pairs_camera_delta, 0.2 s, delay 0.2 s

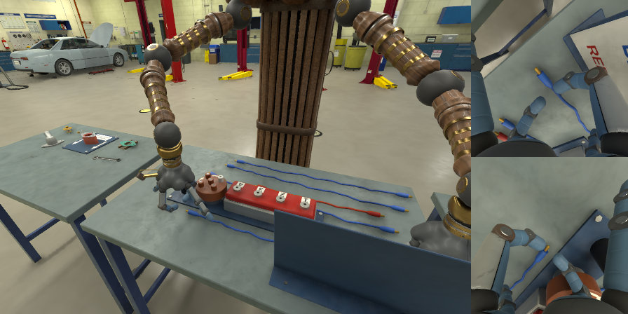R -204 177 796, 1 86 51, 56 -42 71, 26, tips 0 -23 163, 140 0 163, 0 23 163, -144 0 160. L 477 307 544, 1 86 51, -25 49 -83, 26, tips 0 23 163, 146 0 158, 0 -23 163, -146 0 158. Base. Camera 592, -2 -86 -51

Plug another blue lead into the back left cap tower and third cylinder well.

R: position x=+0 y=+0 z=+0 grip=+1 thumb thumb_x=+0 thumb_y=+0 thumb_z=+0 index index_x=+6 index_y=+0 index_z=-6 middle middle_x=+0 middle_y=+0 middle_z=+0 ring ring_x=-3 ring_y=+0 ring_z=-3 | L: position x=+6 y=+24 z=+10 rotation rx=-0.3 ry=-0.4 rz=-1.3 grip=+1 thumb thumb_x=+0 thumb_y=+0 thumb_z=+0 index index_x=+0 index_y=+0 index_z=+0 middle middle_x=+0 middle_y=+0 middle_z=+0 ring ring_x=+0 ring_y=+0 ring_z=+0 | base forward=+0 left=+0 turn_left=+0.0
